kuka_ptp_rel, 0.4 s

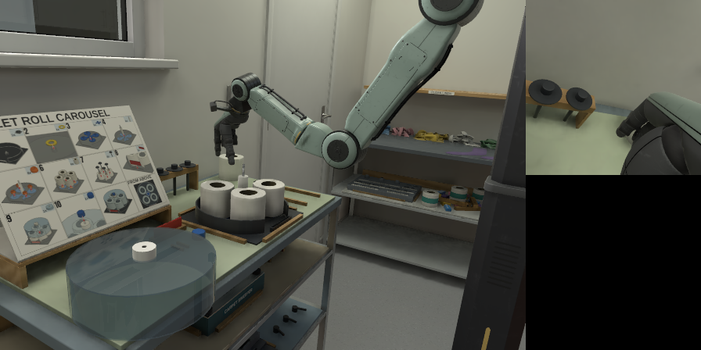R joints -3 24 95 -19 -88 29, 708 -18 1034, -1 1 -100, 86 -51 -1, 76, tips 19 -9 149, 19 120 150, 8 52 89, -14 48 79. Torso joints 773. Base. Camera -119 988 1342, 53 -80 -27, -82 -56 5

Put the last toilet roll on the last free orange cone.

PTP_REL {A1 8.89, A2 6.80, A3 -13.21, A4 6.36, A5 9.08, A6 -9.00}
GRIP(75.5)
